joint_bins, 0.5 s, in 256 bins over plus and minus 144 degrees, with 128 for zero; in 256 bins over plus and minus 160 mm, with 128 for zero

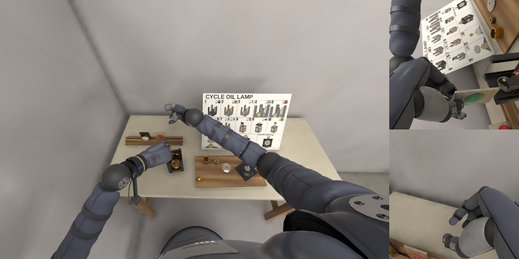R joints 37 17 -47 85 14 -51 74, 652 -15 155, 22 53 -82, 96 -24 10, 6, tips 15 31 124, 16 62 125, 7 43 74, -10 40 66, -21 39 60. L joints 3 23 -30 125 33 -49 -70, 463 31 185, 79 -12 -61, 7 99 -10, 0, tips 15 -40 124, 16 -54 125, 6 -45 63, -10 -42 56, -22 -41 51. Torso joints 842. Camera 125 -17 708, 61 -14 -78, -22 -97 0

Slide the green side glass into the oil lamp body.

128 128 128 128 128 128 128 16 128 128 128 128 128 128 128 128 128 128 128 128 128 128 128 127 129 128 127 128 130 127 1 128 128 128 128 128 128 128 128 128 128 128 128 128 128 128 128
